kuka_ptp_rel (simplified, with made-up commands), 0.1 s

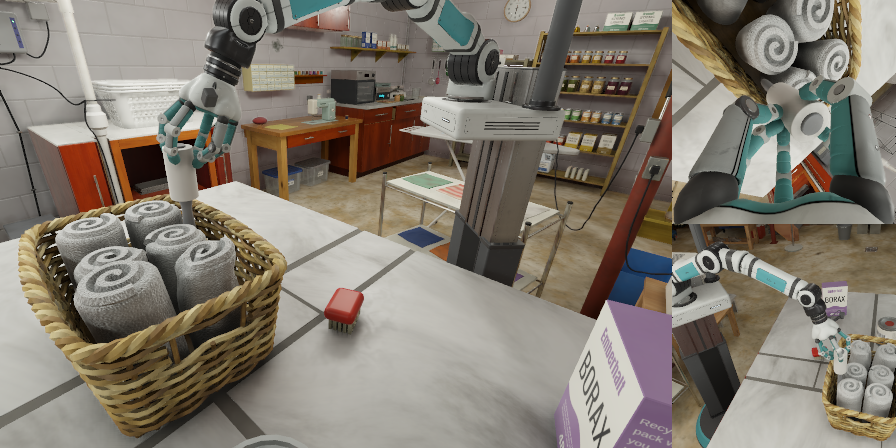R joints -34 58 51 -8 46 83, 755 442 302, 40 15 -90, 68 -71 19, 37, tips 0 -15 144, 41 -15 145, 28 39 146, -11 14 144, -8 -2 140. Torso joints 986. Camera 536 1072 467, -7 -90 -43, -100 7 2

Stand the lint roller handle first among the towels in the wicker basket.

PTP_REL {A1 0.02, A2 0.59, A3 -0.17, A4 -0.05, A5 -0.43, A6 0.06}
GRIP(22.4)
